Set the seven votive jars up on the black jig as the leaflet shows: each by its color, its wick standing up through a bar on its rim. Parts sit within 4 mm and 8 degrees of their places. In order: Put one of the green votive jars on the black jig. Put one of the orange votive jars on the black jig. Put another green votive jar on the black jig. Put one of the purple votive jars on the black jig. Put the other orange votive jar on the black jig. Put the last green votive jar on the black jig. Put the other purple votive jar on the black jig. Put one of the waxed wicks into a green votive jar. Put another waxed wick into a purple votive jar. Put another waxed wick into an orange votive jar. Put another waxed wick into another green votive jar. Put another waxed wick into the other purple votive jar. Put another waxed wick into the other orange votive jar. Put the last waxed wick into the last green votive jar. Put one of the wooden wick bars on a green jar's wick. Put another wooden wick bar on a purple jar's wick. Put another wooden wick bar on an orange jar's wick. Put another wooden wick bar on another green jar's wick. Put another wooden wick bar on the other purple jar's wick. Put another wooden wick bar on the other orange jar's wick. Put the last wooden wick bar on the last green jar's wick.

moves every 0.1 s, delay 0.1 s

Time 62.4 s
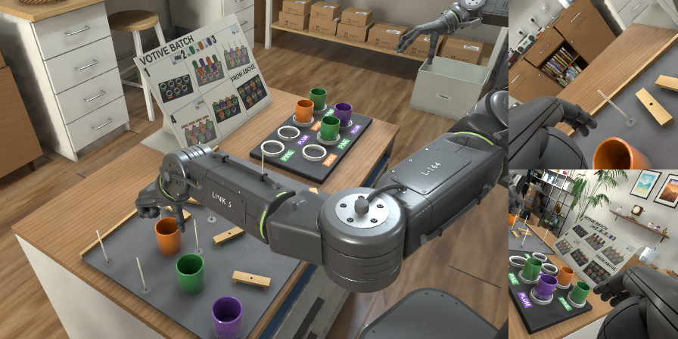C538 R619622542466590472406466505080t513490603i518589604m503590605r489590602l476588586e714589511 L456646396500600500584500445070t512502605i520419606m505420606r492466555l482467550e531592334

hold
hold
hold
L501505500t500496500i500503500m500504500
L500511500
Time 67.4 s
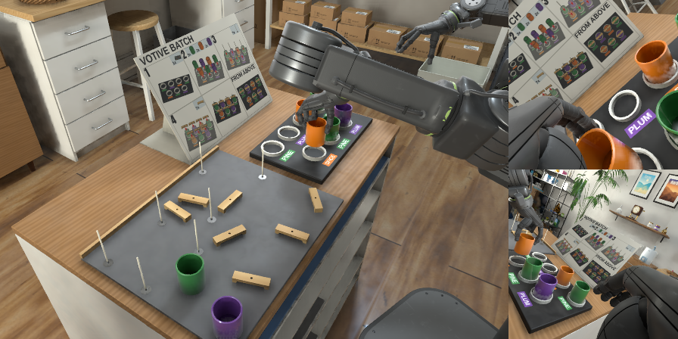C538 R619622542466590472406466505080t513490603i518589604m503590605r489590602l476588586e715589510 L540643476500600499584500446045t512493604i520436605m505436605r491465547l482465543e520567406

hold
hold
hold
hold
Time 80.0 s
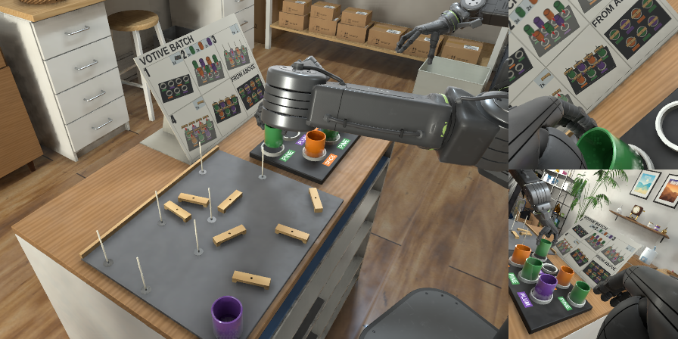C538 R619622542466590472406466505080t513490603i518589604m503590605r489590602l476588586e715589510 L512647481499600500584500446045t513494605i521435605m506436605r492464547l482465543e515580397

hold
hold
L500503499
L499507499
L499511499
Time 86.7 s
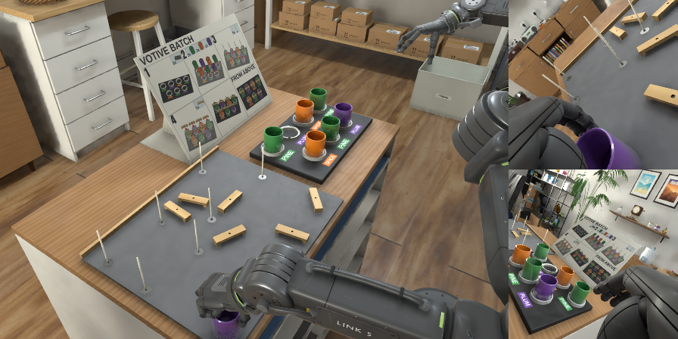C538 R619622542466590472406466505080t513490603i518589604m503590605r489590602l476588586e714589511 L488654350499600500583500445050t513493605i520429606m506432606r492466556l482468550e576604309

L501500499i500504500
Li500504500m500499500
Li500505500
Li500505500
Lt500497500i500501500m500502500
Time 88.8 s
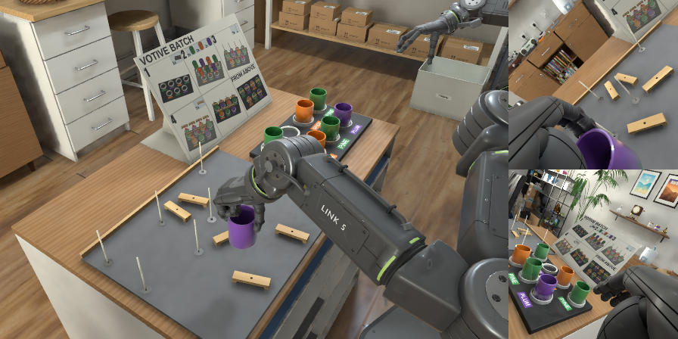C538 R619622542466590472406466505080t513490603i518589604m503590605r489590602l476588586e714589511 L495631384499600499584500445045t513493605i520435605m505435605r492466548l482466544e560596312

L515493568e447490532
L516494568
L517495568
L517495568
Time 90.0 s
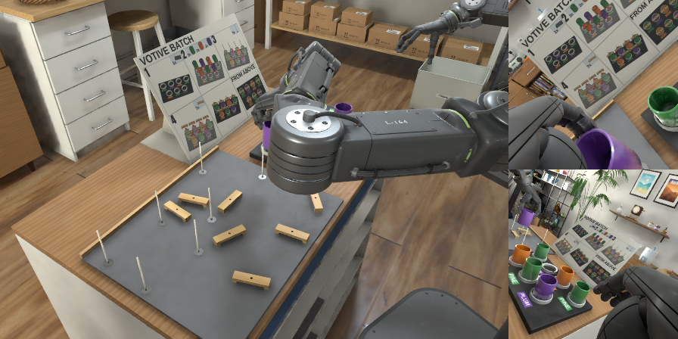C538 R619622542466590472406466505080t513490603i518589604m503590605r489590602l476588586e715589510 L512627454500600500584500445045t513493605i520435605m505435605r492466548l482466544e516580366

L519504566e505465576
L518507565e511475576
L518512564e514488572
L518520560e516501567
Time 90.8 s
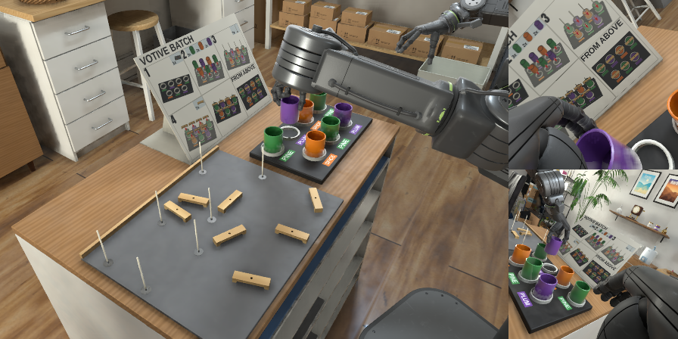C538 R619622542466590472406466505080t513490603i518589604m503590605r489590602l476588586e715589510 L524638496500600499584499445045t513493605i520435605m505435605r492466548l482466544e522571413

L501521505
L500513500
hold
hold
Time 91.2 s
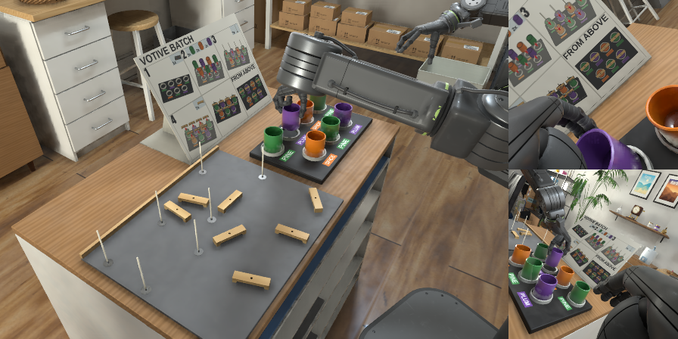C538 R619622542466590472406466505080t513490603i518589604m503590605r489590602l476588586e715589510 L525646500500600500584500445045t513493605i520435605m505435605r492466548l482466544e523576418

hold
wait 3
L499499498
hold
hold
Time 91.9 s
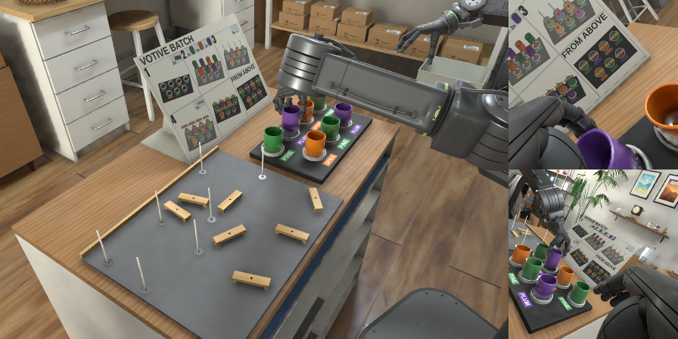C538 R619622542466590472406466505080t513490603i518589604m503590605r489590602l476588586e715589510 L525646500500600500584500445045t513493605i520435605m505435605r492466548l482466544e523576418

hold
L499503499
L498508499
L498513499
L498514499
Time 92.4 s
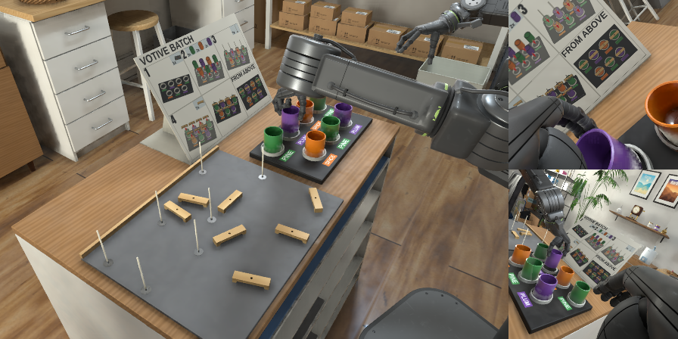C538 R619622542466590472406466505080t513490603i518589604m503590605r489590602l476588586e715589510 L525647500500600500584500445045t513493605i520435605m505435605r492466548l482466544e523577418

L499512499
L499508499
L500504499
hold
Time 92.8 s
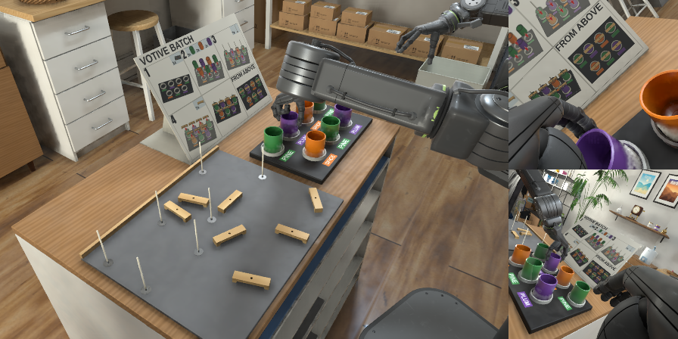C538 R619622542466590472406466505080t513490603i518589604m503590605r489590602l476588586e715589510 L524652500500600500584500445045t513493605i520435605m505435605r492466548l482466544e523579419

hold
hold
L500500499t499488499i499506499m501506499r500499500l500499499
L500500499499500501500t500496500i500502500m500502500l500499500
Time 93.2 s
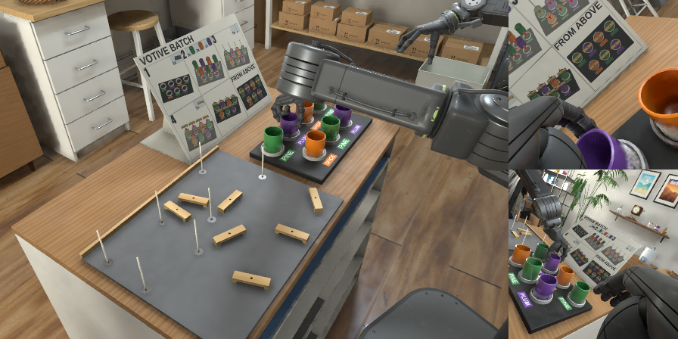C538 R619622542466590472406466505080t513490603i518589604m503590605r489590602l476588586e715589510 L524652500500600500584500445045t513493605i520435605m505435605r492466548l482466544e523580419

Lt500501500i500499500m500499500r500501500l500501500
Lt500501500m499499500r500501500l500501500
L500500498500500500500t500501500i500498500m500498500
L500499498t500502500i500497500m500498500
L500495498t500505500i500493500m500493500r500500501l501500501
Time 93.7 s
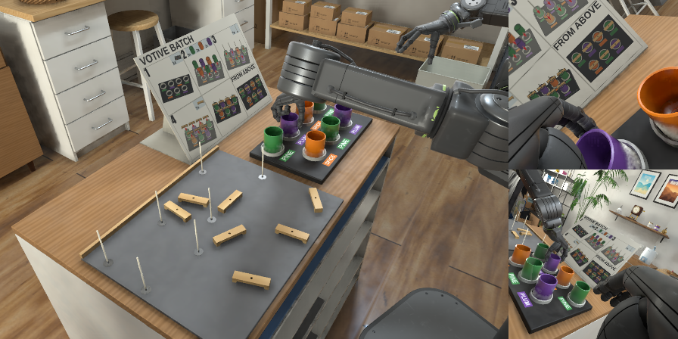C538 R619622542466590472406466505080t513490603i518589604m503590605r489590602l476588586e715589510 L524653500499600499584500445049t512495605i520434606m505433606r492466548l482466543e524580420

L500489499t500510500i500487500m500487500r500500503l501500503
L500478499t500507500r500501503
L500468498t500502500r500500505l500501504e500482496
L498459495t500498500e499477491
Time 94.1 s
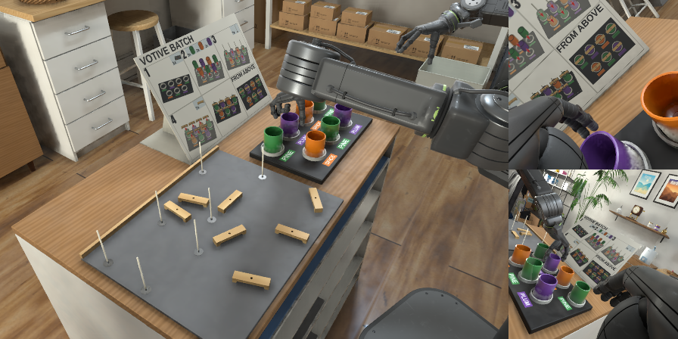C538 R619622542466590471406466505080t513490603i518589604m503590605r489590602l476588586e715589510 L524650500499600499584500445070t512504605i520421606m505421606r492467550l482467546e523578419

L496455489l500500503e497475485
L493459480r500500502
L490466473
L488478469r500500501
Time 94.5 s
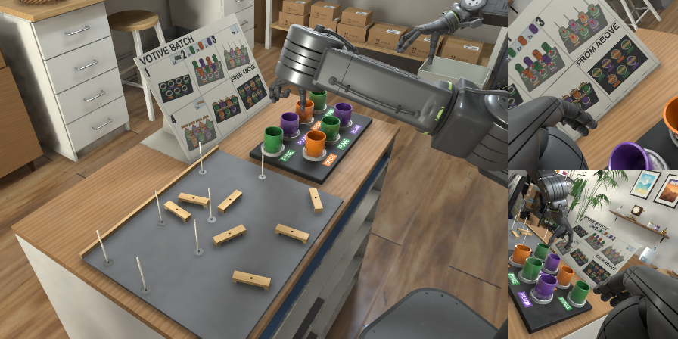C538 R619622542466590471406466505080t513490603i518589604m503590605r489590602l476588586e715589510 L523636497499600500584501445070t512502605i520420606m505419606r492467554l482467549e522570414

L489488471
L491494477
L494498484
hold
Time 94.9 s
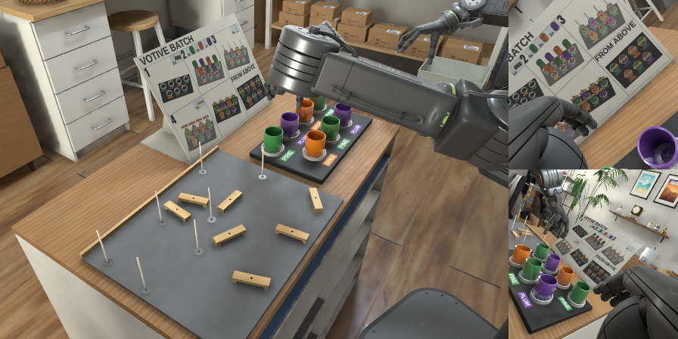C538 R619622542466590472406466505080t513490603i518589604m503590605r489590602l476588586e715589510 L520630488499600500584501445070t512502605i520420606m505419606r492467555l482467550e519568404

hold
L500499498
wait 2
Li500499500m500501500
Lt500502500i498497500m499511498
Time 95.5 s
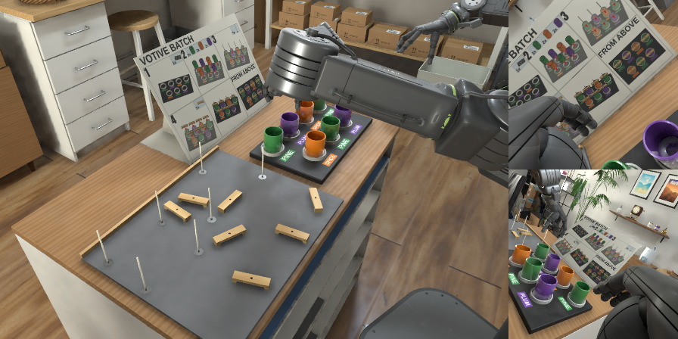C538 R619622542466590472406466505080t513490603i518589604m503590605r489590602l476588586e715589510 L519630486499600499584500445070t512502605i520420606m505419606r492467555l482467550e518568402

Lt500505499i495494499m499534484
Lt500507499i494493499m500539469
Lt500507499m501526464
Lm501511477
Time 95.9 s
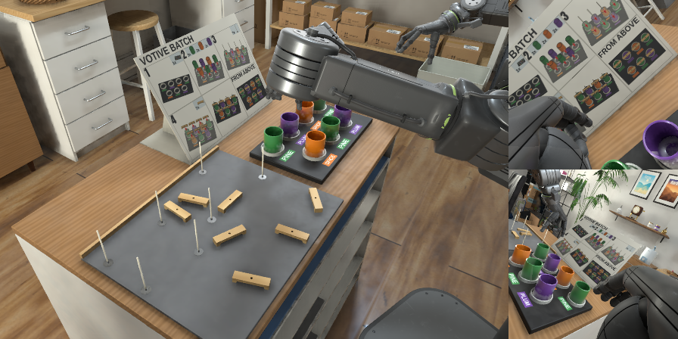C538 R619622542466590472406466505080t513490603i518589604m503590605r489590602l476588586e715589510 L519630486499600499584500445061t512508604i514412604m504458582r492467555l482467550e518568402

Li499499500
Lm500501495
Lm500500496
hold
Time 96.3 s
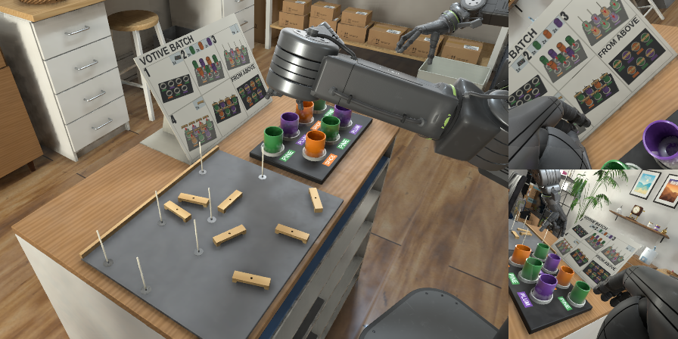C538 R619622542466590472406466505080t513490603i518589604m503590605r489590602l476588586e715589510 L519630486499600499584500445061t512511603i513411604m505463564r492467555l482467550e518568402

hold
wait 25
L498500494t500492501i499508501
L496500488501500499500t500486501i499513501
L491500478t500485501i500515501
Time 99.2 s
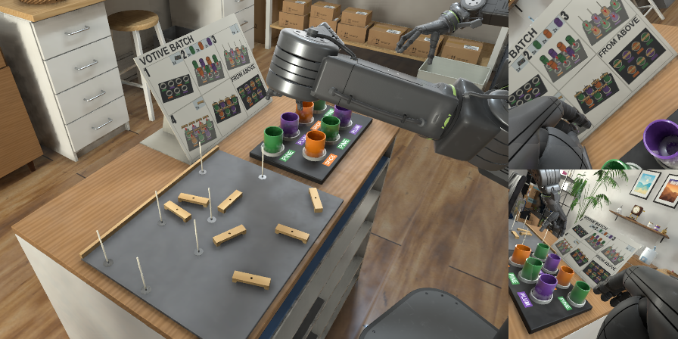C538 R619622542466590471406466505080t513490603i518589604m503590605r489590602l476588586e715589510 L518630486499600499584500445053t513506604i512417605m505463563r492467555l482467550e518568401

L487500468t500487500i500513500e494501468
L482501455t500487500i500513500
L479503446t500487500i500512500
L478506442t500489500i500512500
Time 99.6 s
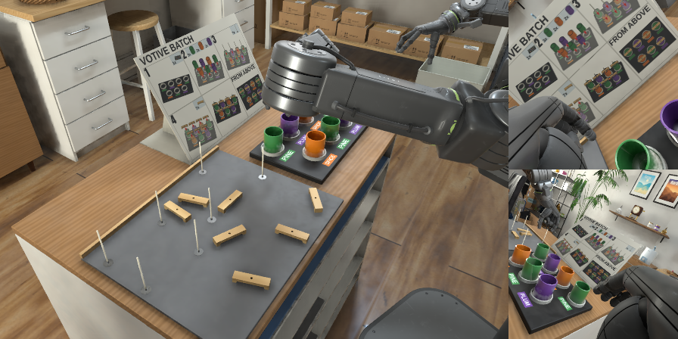C538 R619622542466590471406466505080t513490603i518589604m503590605r489590602l476588586e715589510 L514630475500600500584500445027t512488604i512434605m505463563r492467555l482467550e516569391

L479509444t500491500i500512500
L482512454t500491500i500510500
L487514466t500491500i500505500
L492513479t500498499i500504499
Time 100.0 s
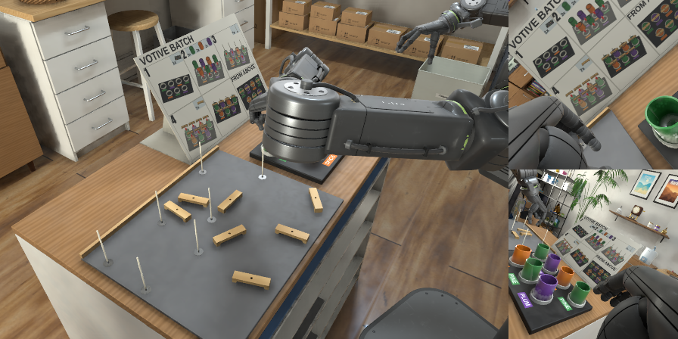C538 R619622541466590472406466505080t513490603i518589604m503590605r489590602l476588586e715589510 L507633457500600501584500445008t512476605i513448606m505463562r492467555l482467550e515574371

L496511489t501494498i502509497m500500498r500499499l500500499
L499507495t500500499i500501500m500501500r500499500l500500501
Lt500495499i500503499m500500499l501500500
Lt501491498i501506498m500500498r500500498l500500498
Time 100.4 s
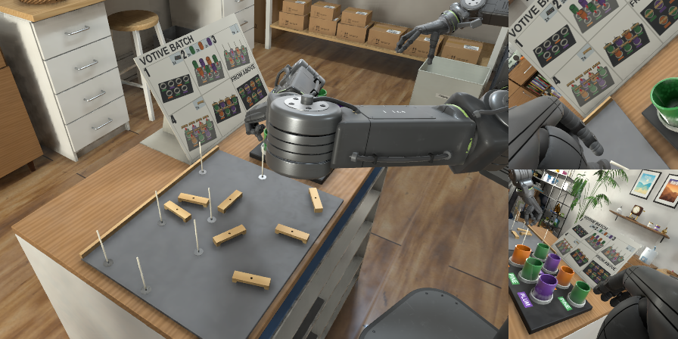C538 R619622542466590472406466505080t513490603i518589604m503590605r489590602l476588586e715589510 L505637453500600500584500445001t513472603i514453604m505464562r492466555l482467550e516577366

Lt501488497i502511496m500500497l500500498
Lt501491497m500500497r500500498l500500498
Lt500505502i499494502m500500503r500500502l500500502
Lt499506502i498492502m500501503r500500502l500500501
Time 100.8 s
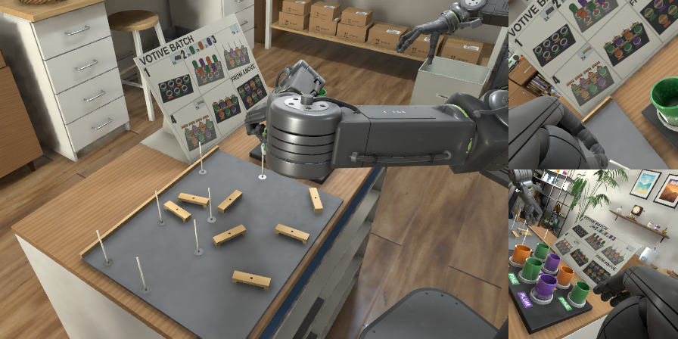C538 R619622542466590472406466505080t513490603i518589604m503590605r489590602l476588586e715589510 L505637453500600500584500445000t513466602i514457603m505463559r492466553l482467548e516577366

Lm500500502l500500501
Lm500500501r500500501l500500501
Li500499501
hold
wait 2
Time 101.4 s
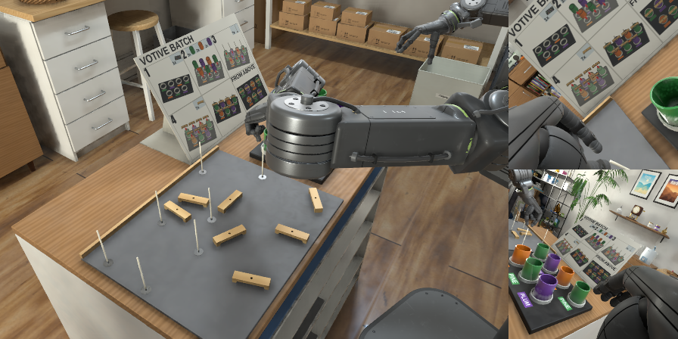C538 R619622542466590472406466505080t513490603i518589604m503590605r489590602l476588586e715589510 L505637453500600500584500445002t512472604i513450606m505464562r492466555l482467550e516577366

L501505500500499500500t500502500i499498499
L501510500500499501500t500503500e499498507
L501517500
L501519499i500498500
L500517498
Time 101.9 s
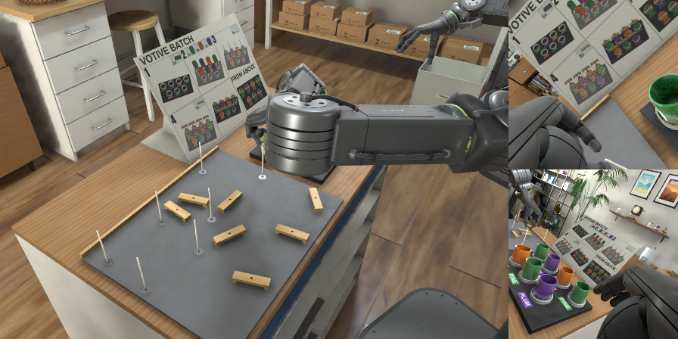C538 R619622542466590472406466505080t513490603i518589604m503590605r489590602l476588586e715589510 L505640454500600500584500446005t512474604i513448605m505464563r492466555l482467550e516577367

L500513498
hold
hold
L501500500
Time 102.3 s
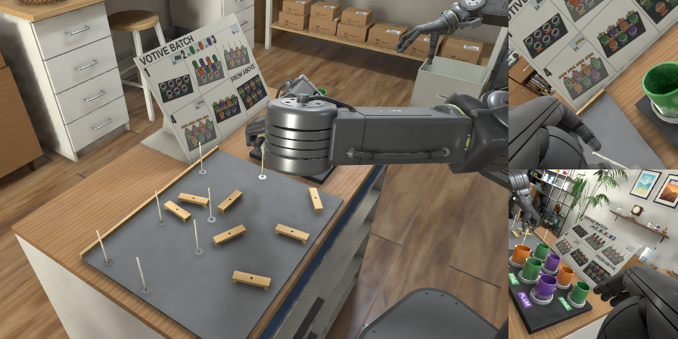C538 R619622542466590472406466505080t513490603i518589604m503590605r489590602l476588586e715589510 L505645453499600500584500446006t512474604i513447605m505464563r492466555l482467550e515579368

hold
hold
hold
Lt500495500i500503500
hold
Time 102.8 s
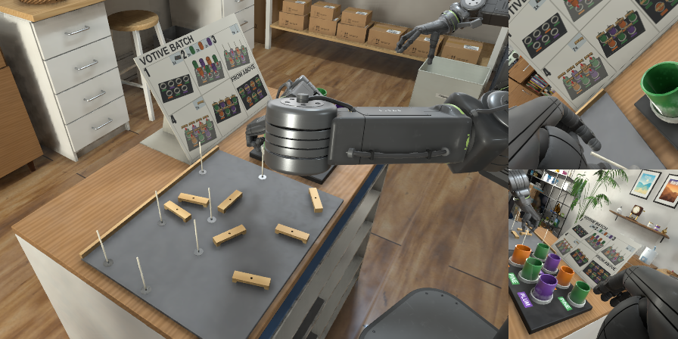C538 R619622542466590472406466505080t513490603i518589604m503590605r489590602l476588586e715589510 L505645454499600500584501446006t512474604i513447605m505464563r492466555l482467550e515579368

Li500503500
Lt500496500i500504500
Lt500496500
Lt500496500i500504500
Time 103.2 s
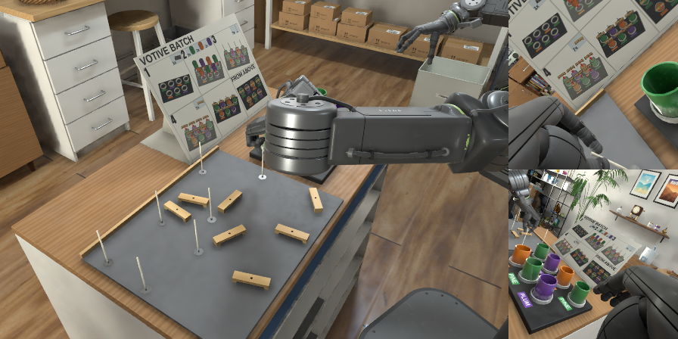C538 R619622542466590472406466505080t513490603i518589604m503590605r489590602l476588586e715589510 L505645454499600500584501446000t512469604i513452605m505464563r492466555l482467550e515579368

Lt500496500i500504500
Lt500499500i500502500
Li500500499m500500499
Lr500500499l500500499
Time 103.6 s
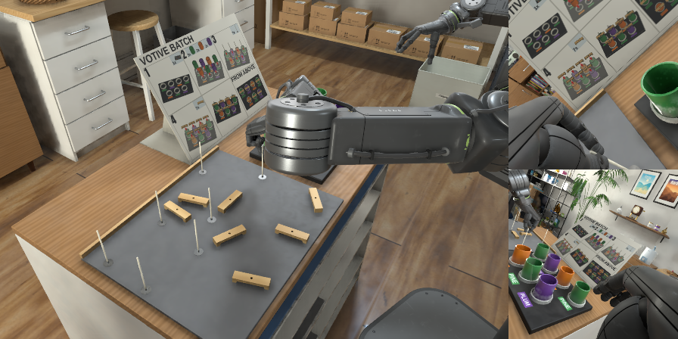C538 R619622542466590472406466505080t513490603i518589604m503590605r489590602l476588586e715589510 L505645454499600500584501446000t512467605i513453606m505464563r492466555l482467550e515579368

hold
Lt500498499i500502500m500500499
hold
hold
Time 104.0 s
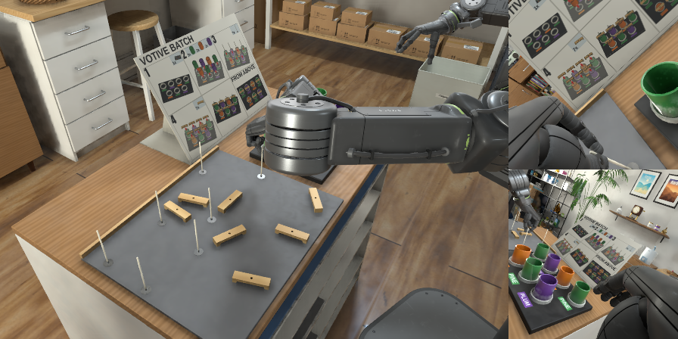C538 R619622542466590472406466505080t513490603i518589604m503590605r489590602l476588586e715589510 L505645454499600500584501446000t512466604i513453605m505464561r492466554l482467549e515579368

hold
L500496499t501498500
L500491499
L501483499
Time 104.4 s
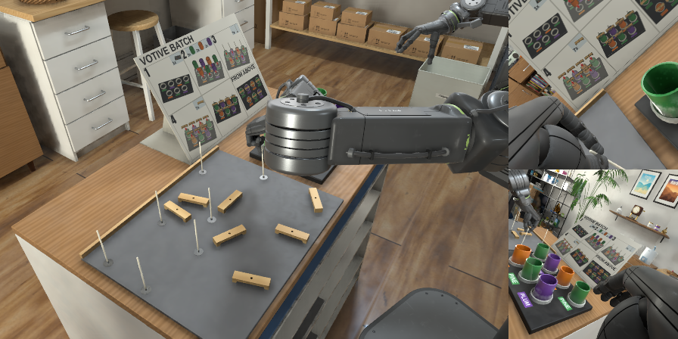C538 R619622542466590472406466505080t513490603i518589604m503590605r489590602l476588586e715589510 L505645454499600500584501446000t512467605i513453605m505464561r492466554l482467549e515579368

L501475500
L503468504
L506463510500501500500
L513465523500502500500e499481522
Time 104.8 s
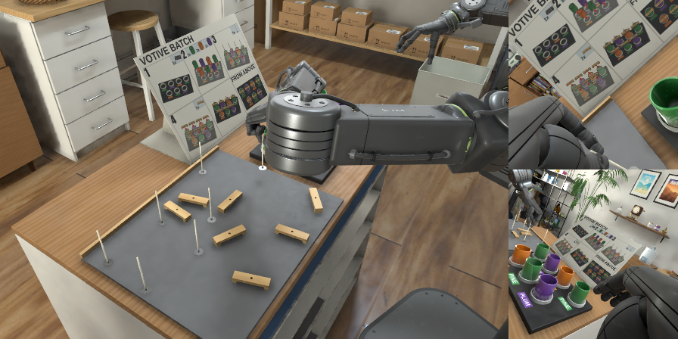C538 R619622542466590472406466505080t513490603i518589604m503590605r489590602l476588586e715589510 L506636454499600500584501446000t513466605i513453606m505464561r492466554l482467549e516577367

L519468535500503500500e499476537
L524474547499504500500
L527480553500505500500
L529486557500505500500
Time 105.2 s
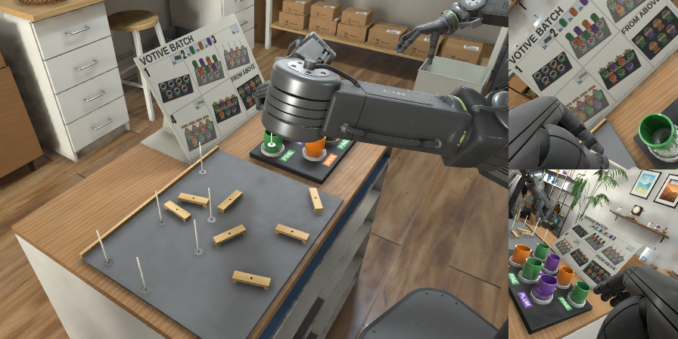C538 R619622542466590472406466505080t513490603i518589604m503590605r489590602l476588586e715589510 L512626466499600500582500443000t513466605i513453606m505464561r492466554l482467549e516570377

L530491558500506500500
L531494558501506500500e512490561
L531496559501506500500e516492560
L531498559501505500500
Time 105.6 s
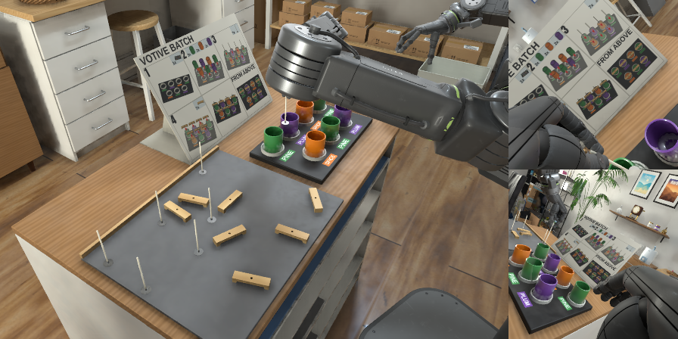C538 R619622542466590472406466505080t513490603i518589604m503590605r489590602l476588586e715589510 L522623486499600499578500438000t513466605i513453606m505464561r492466554l482467549e518565397

L530499559501505500500
L530499559501505500500
L530500558501506500500e529506555
L530501558501506500500e533508554
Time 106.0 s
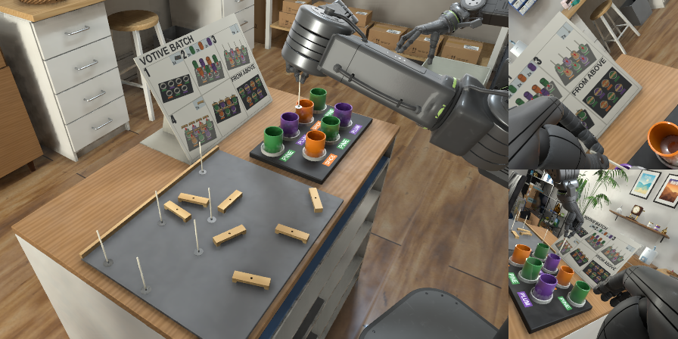C538 R619622542466590472406466505080t513490603i518589604m503590605r489590602l476588586e715589510 L532623507500600499574499433000t513466605i513453606m505464561r492466554l482467549e525565417

L530501558501505500500e537510552
L528501556502505500500e538515549
L526502551502505500500e539515544
L521503542502504501500
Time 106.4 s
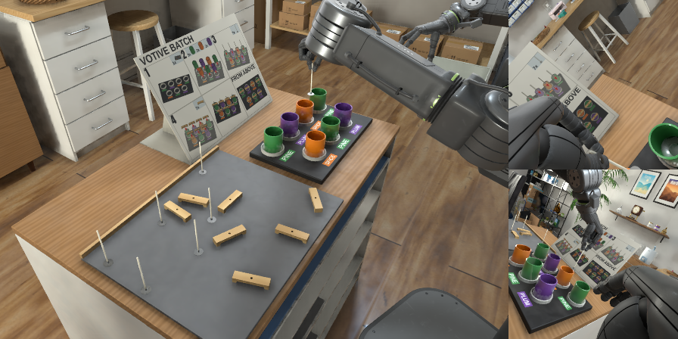C538 R619622542466590472406466505080t513490603i518589604m503590605r489590602l476588586e715589510 L542623526500600498570499429000t513466605i513453606m505464561r492466554l482467549e537567435

L516503532501503501500
L510502521501502501500
L506503513
hold
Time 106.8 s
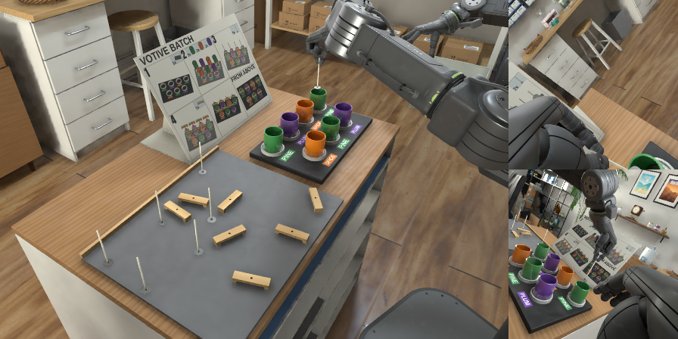C538 R619622542466590472406466505080t513490603i518589604m503590605r489590602l476588586e715589510 L548624537500600499567499426000t513466605i513453606m505464561r492466554l482467549e548572445

hold
hold
L499500498501500500500
hold
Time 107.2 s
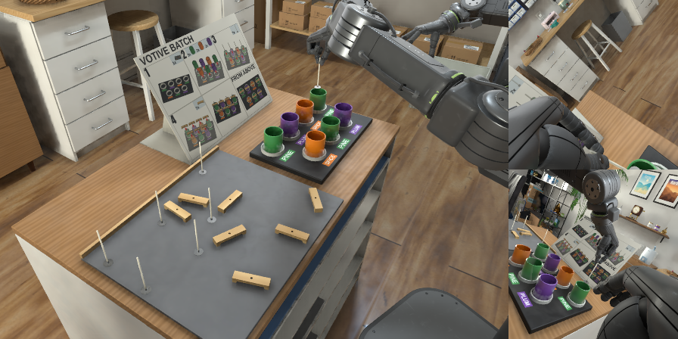C538 R619622542466590472406466505080t513490603i518589604m503590605r489590602l476588586e715589510 L549625539499600499567500426000t513466605i513453606m505464561r492466554l482467549e550573446

hold
hold
hold
hold
hold
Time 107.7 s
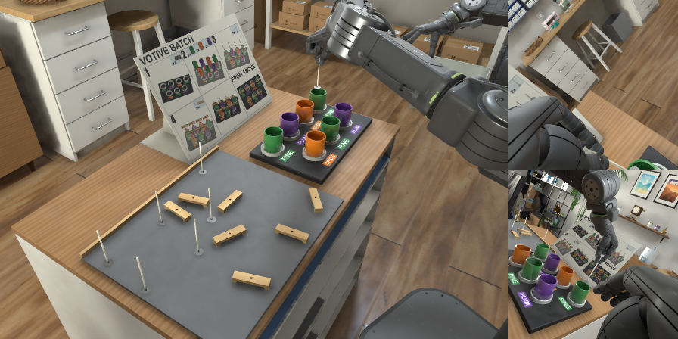C538 R619622542466590472406466505080t513490603i518589604m503590605r489590602l476588586e715589510 L548625539500600500567500426000t513466605i513453606m505464561r492466554l482467549e550573446

hold
L501503496
L502508495t499499499
L503518495
L502527496
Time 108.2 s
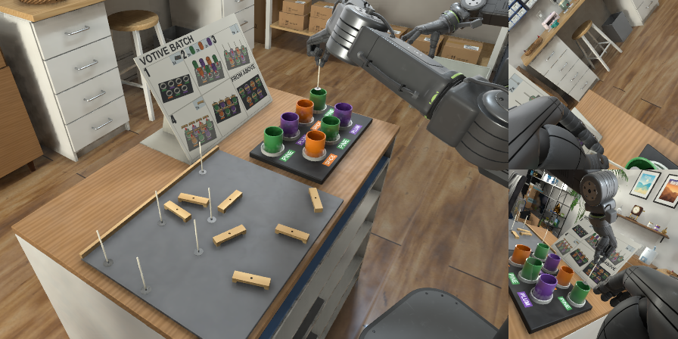C538 R619622542466590472406466505080t513490603i518589604m503590605r489590602l476588586e715589510 L549627538499600500567500426000t512466604i513453606m505464561r492466554l482467549e549573446

L501531497
L501530498
L500524498
L500519498t501498500
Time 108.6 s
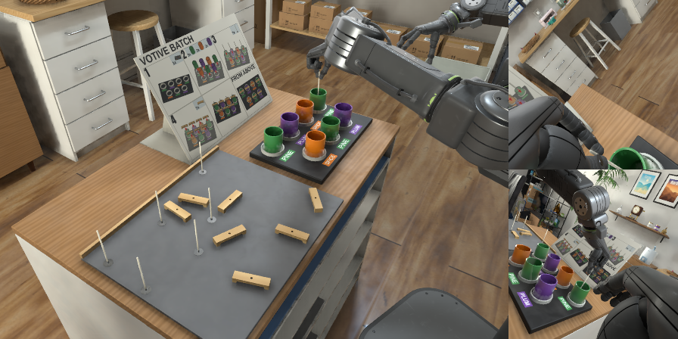C538 R619622542466590472406466505080t513490603i518589604m503590605r489590602l476588586e715589510 L549637538500600500567500426000t512467604i514453605m505464561r492466554l482467549e549578446

L500512498
L500508499
L500504499
hold
